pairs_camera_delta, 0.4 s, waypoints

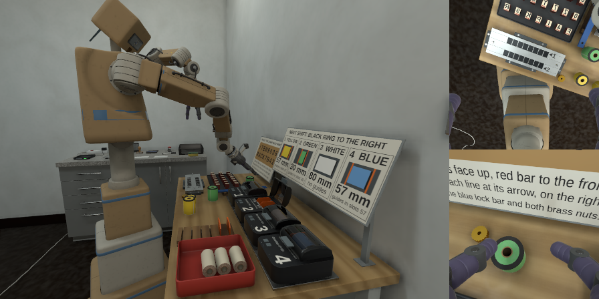R 141 114 1081, 63 61 48, 40 27 -88, 54, tips 0 -35 146, 0 35 146. L -164 -168 1039, 0 99 17, 55 14 -83, 126, tips 0 75 146, 0 -74 147. Base. Camera 367, -1 -99 -16

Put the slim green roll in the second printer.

R: position x=-2 y=+21 z=+33 rotation rx=-5.8 ry=-6.3 rz=-5.7 grip=+1 thumb thumb_x=+0 thumb_y=+0 thumb_z=-1 index index_x=+0 index_y=+0 index_z=+0 | L: position x=+0 y=+0 z=+0 rotation rx=-0.1 ry=+0.0 rz=-0.1 | base forward=+1 left=+1 turn_left=+0.0
